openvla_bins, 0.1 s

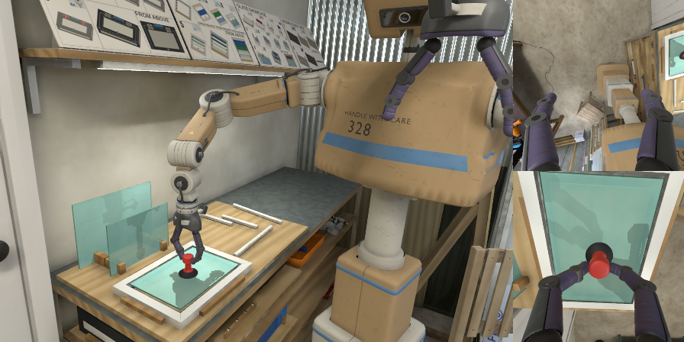R -199 249 970, -5 96 28, 86 18 -48, 24, tips 0 -20 146, 0 21 145. L 245 -70 439, -4 96 28, -70 -23 68, 126, tips 0 75 146, 0 -74 147. Base. Camera 607, 4 -96 -28

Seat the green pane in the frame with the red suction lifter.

128 130 129 128 127 128 18 128 128 128 128 128 128 128 128 128 128 128 128 255 128 128 128 128 128 128 128 128 128
